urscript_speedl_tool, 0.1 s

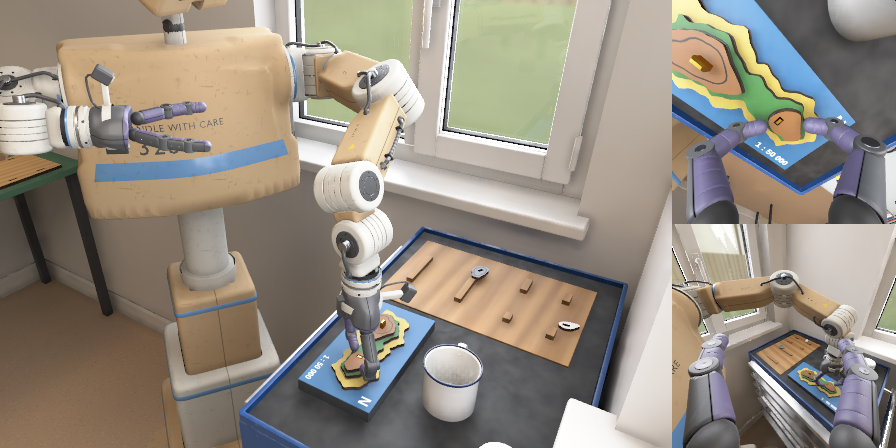R -206 255 763, 97 7 25, 24 8 -97, 126, tips 0 -74 146, 0 74 147. L 35 612 643, 0 100 -1, 26 -1 -96, 38, tips 0 29 130, 0 -26 131. Base. Camera 649, 0 49 87, 100 0 0

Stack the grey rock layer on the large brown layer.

speedl(in_tool([0.000, 0.000, 0.000, 0.00, 0.00, 0.00]), a=5) # right
rq_move(0) # right
set_thumb([0.000, 0.000, 0.000]) # right
set_index([0.000, 0.000, 0.000]) # right
speedl(in_tool([0.000, 0.000, 0.000, 0.00, 0.00, 0.00]), a=5) # left
rq_move(169) # left
set_thumb([0.000, 0.000, 0.000]) # left
set_index([0.000, 0.000, 0.000]) # left
set_base([0.000, 0.000, 0.00])
